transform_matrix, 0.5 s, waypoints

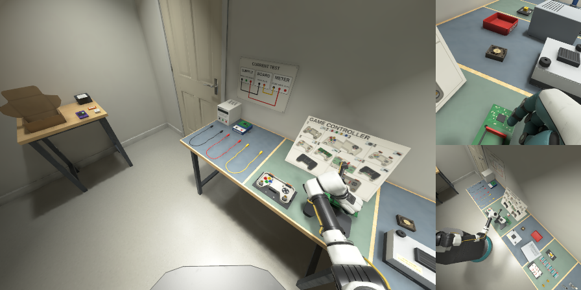R 413 -584 48, 32 -26 -91, -64 -77 -1, 40, tips 15 9 124, 15 84 126, 7 44 74, -10 40 66, -21 39 59. Base. Camera 86 -7 691, 76 -1 -66, -1 -100 0
matrix: 0.695 -0.644 0.321 0.413 -0.588 -0.765 -0.263 -0.584 0.415 -0.006 -0.910 0.048; gripper: 0.040; thumb: 0.015 0.009 0.124; index: 0.015 0.084 0.126; middle: 0.007 0.044 0.074; ring: -0.010 0.040 0.066; little: -0.021 0.039 0.059
base: 0.000 0.000 0.000

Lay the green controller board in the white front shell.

matrix: 0.678 -0.665 0.312 0.424 -0.606 -0.747 -0.274 -0.596 0.415 -0.004 -0.910 0.025
